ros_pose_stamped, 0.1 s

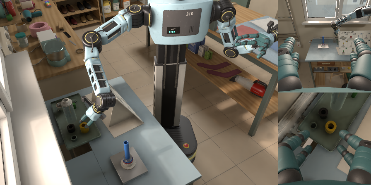R 430 -509 154, -31 -51 -80, -85 52 0, 57, tips 19 -37 131, 19 36 131, -19 36 131, -19 -36 131. L 331 272 450, 40 -92 -7, -92 -40 -2, 112, tips 19 66 131, 19 -66 131, -19 -66 131, -19 66 131. Base. Camera 1267 -291 1015, -76 4 -65, 8 100 -3
right_pose: {position: {x: 0.4303, y: -0.5091, z: 0.1544}, orientation: {x: 0.466, y: -0.828, z: 0.152, w: 0.275}}
right_gripper: {position: 0.0567}
right_thumb: {thumb_x: 0.0186, thumb_y: -0.0366, thumb_z: 0.1310}
right_index: {index_x: 0.0186, index_y: 0.0363, index_z: 0.1310}
right_middle: {middle_x: -0.0186, middle_y: 0.0360, middle_z: 0.1307}
right_ring: {ring_x: -0.0186, ring_y: -0.0361, ring_z: 0.1307}
left_pose: {position: {x: 0.3311, y: 0.2721, z: 0.4498}, orientation: {x: 0.608, y: -0.407, z: 0.573, w: 0.369}}
left_gripper: {position: 0.1117}
left_thumb: {thumb_x: 0.0186, thumb_y: 0.0661, thumb_z: 0.1310}
left_index: {index_x: 0.0186, index_y: -0.0662, index_z: 0.1310}
left_middle: {middle_x: -0.0186, middle_y: -0.0662, middle_z: 0.1310}
left_ring: {ring_x: -0.0186, ring_y: 0.0662, ring_z: 0.1310}
base: {forward: 0.0000, left: 0.0000, turn_left: 0.000}

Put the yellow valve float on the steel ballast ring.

right_pose: {position: {x: 0.3978, y: -0.5382, z: 0.1286}, orientation: {x: 0.370, y: -0.877, z: 0.117, w: 0.282}}
right_gripper: {position: 0.0575}
right_thumb: {thumb_x: 0.0186, thumb_y: -0.0369, thumb_z: 0.1310}
right_index: {index_x: 0.0186, index_y: 0.0370, index_z: 0.1310}
right_middle: {middle_x: -0.0186, middle_y: 0.0363, middle_z: 0.1307}
right_ring: {ring_x: -0.0186, ring_y: -0.0363, ring_z: 0.1307}
left_pose: {position: {x: 0.3312, y: 0.2720, z: 0.4498}, orientation: {x: 0.608, y: -0.407, z: 0.573, w: 0.369}}
base: {forward: 0.0000, left: -0.0001, turn_left: 0.000}
